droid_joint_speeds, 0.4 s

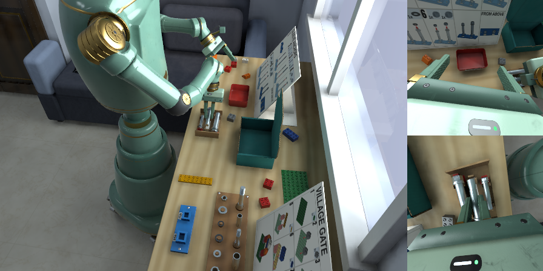R joints 40 -5 -78 74 80 -135 36, 318 20 55, -2 -32 -95, -100 5 0, 16. L joints -17 36 -8 133 41 -67 29, 376 240 176, 67 -25 -70, -35 -94 -1, 110. Torso joints 431. Base. Camera 416 -1011 980, -8 70 -71, 99 12 0

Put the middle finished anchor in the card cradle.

[-0.04, 0.07, -0.02, -0.03, -0.17, 0.23, -0.18, 1.00, 0.01, -0.01, -0.01, 0.01, -0.01, -0.02, 0.01, 0.00, 0.000, 0.000, 0.000, 0.000]
